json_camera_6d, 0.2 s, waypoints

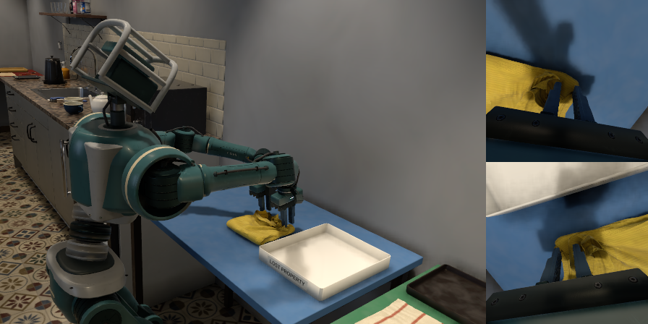R 161 213 1526, 8 91 40, -81 29 -51, 22. L 86 177 1624, 7 91 41, 77 -31 55, 22. Base. Camera 1507, 5 -95 -31
{"right": {"position": [0.161, 0.213, 1.526], "rotation": [0.587, 0.287, -0.757, -0.806, 0.294, -0.514], "gripper": 0.022}, "left": {"position": [0.086, 0.177, 1.624], "rotation": [-0.629, -0.274, 0.727, 0.774, -0.307, 0.554], "gripper": 0.022}, "base": [0.000, 0.000, 0.000]}

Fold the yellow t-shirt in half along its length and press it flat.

{"right": {"position": [0.170, 0.210, 1.531], "rotation": [0.580, 0.287, -0.762, -0.806, 0.332, -0.489], "gripper": 0.022}, "left": {"position": [0.094, 0.175, 1.629], "rotation": [-0.626, -0.275, 0.730, 0.776, -0.312, 0.548], "gripper": 0.022}, "base": [0.000, 0.000, 0.000]}
